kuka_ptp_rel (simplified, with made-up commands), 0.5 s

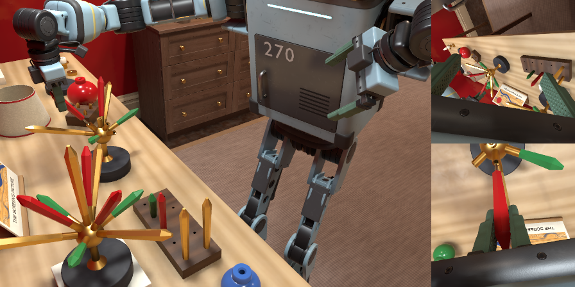R joints 85 49 -63 70 76 -103 32, 540 -420 247, -6 1 -100, 25 97 -1, 17. L joints 78 73 -45 134 -51 76 -162, 276 187 401, -14 -69 -71, 64 48 -59, 110. Torso joints 501. Base. Camera 921 436 697, -64 -54 -55, -66 75 2

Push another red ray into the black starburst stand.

R: PTP_REL {A1 -2.82, A2 1.85, A3 0.26, A4 3.84, A5 0.25, A6 1.69, A7 1.84}
R: GRIP(0.0)
L: PTP_REL {A1 0.09, A2 -0.07, A3 0.01, A4 0.03, A5 -0.03, A6 0.01, A7 0.13}
